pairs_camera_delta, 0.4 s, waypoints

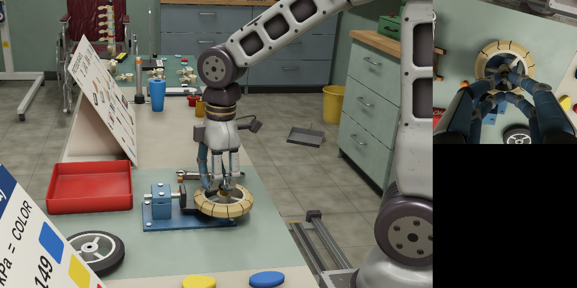R 1 83 983, -5 92 39, 40 38 -84, 7, tips 19 -11 146, 18 12 146, -18 6 143, -18 -6 143. Camera 551, 4 -92 -39

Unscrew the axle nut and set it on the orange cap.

position x=+4 y=+3 z=-6 rotation rx=+1.2 ry=-24.5 rz=-10.6 grip=-7 thumb thumb_x=-1 thumb_y=+6 thumb_z=-3 index index_x=+0 index_y=-10 index_z=-4 middle middle_x=+0 middle_y=-5 middle_z=-2 ring ring_x=+0 ring_y=+6 ring_z=-2
